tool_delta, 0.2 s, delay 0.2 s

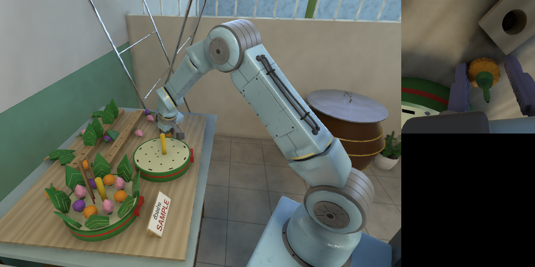R -140 521 742, -20 97 15, 61 0 79, 39. Base. Camera 547, 0 56 83, 100 -1 0

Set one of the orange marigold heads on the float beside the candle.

R500501500500500500481 B500500500
